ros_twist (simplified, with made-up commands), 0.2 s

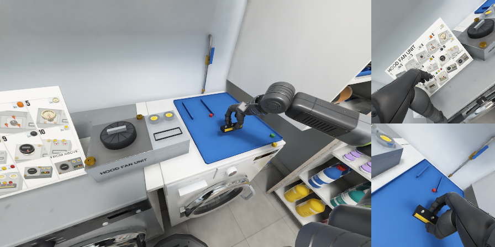R 449 -382 78, 0 0 -100, 100 0 0, 26, tips 15 26 124, 24 66 126, 6 66 125, -10 41 57, -22 40 52. L 330 421 205, 0 0 -100, -100 9 0, 96, tips 15 12 123, 21 -106 124, 4 -106 125, -13 -107 122, -28 -104 102. Base. Head -20 35. Camera 139 -30 447, 69 -28 -67, -34 -94 4

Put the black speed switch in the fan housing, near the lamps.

right_twist: {linear: {x: 0.020, y: 0.204, z: 0.062}, angular: {x: 0.00, y: -0.01, z: 0.04}}
right_gripper: {position: 0.011}
right_thumb: {thumb_x: 0.000, thumb_y: 0.000, thumb_z: 0.000}
right_index: {index_x: 0.000, index_y: 0.000, index_z: 0.000}
right_middle: {middle_x: 0.000, middle_y: 0.000, middle_z: 0.000}
right_ring: {ring_x: 0.000, ring_y: 0.000, ring_z: 0.000}
right_little: {little_x: 0.000, little_y: 0.000, little_z: 0.000}
left_twist: {linear: {x: 0.000, y: 0.000, z: 0.000}, angular: {x: 0.00, y: 0.00, z: 0.00}}
left_gripper: {position: 0.096}
left_thumb: {thumb_x: 0.000, thumb_y: 0.000, thumb_z: 0.000}
left_index: {index_x: 0.000, index_y: 0.000, index_z: 0.000}
left_middle: {middle_x: 0.000, middle_y: 0.000, middle_z: 0.000}
left_ring: {ring_x: 0.000, ring_y: 0.000, ring_z: 0.000}
left_little: {little_x: 0.000, little_y: 0.000, little_z: 0.000}
cmd_vel: {linear: {x: 0.000, y: 0.000}, angular: {z: 0.00}}
head: {pan: 0.00, tilt: 0.00}
